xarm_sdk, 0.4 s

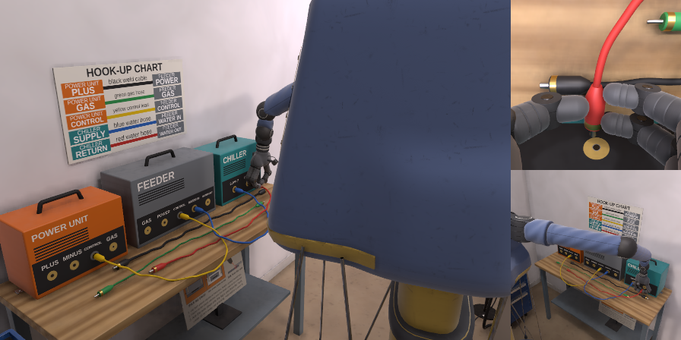R 589 -862 54, 13 -2 -99, 29 96 1, 11, tips 0 -18 159, 15 16 160, -15 16 160. Base. Camera -77 784 719, 36 -88 -31, -93 -38 -1
arm.set_servo_cartesian([589.0, -861.5, 53.9, 179.2, 7.6, 163.1])
arm.set_gripper_position(63)
arm.move_thumb(0.0, -17.9, 159.2)
arm.move_index(15.2, 15.6, 159.7)
arm.move_middle(-15.2, 16.0, 160.3)
base.move(0.0, 0.0, 0.0)

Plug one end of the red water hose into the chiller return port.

arm.set_servo_cartesian([592.3, -861.5, 56.1, 179.6, 7.9, 164.6])
arm.set_gripper_position(0)
arm.move_thumb(0.0, -3.4, 149.6)
arm.move_index(15.2, 5.3, 154.0)
arm.move_middle(-15.2, 3.8, 154.2)
